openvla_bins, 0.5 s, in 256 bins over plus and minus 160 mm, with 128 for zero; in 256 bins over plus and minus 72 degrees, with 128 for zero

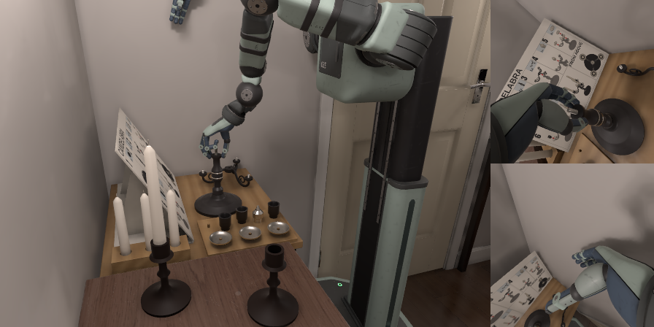R -196 -428 985, -25 97 -2, -36 -7 93, 81, tips 13 -10 103, 18 89 104, 3 90 105, -11 90 102. L -82 -27 990, 1 93 38, 99 3 -11, 25, tips 13 -20 105, 20 -57 106, 5 -58 105, -8 -34 55. Base. Camera 515, -1 -93 -38

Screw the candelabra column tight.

128 128 127 128 128 128 255 128 128 128 128 128 128 128 128 128 128 128 128 128 128 127 129 212 163 28 128 123 126 128 130 127 128 130 127 128 128 126 128 128 128
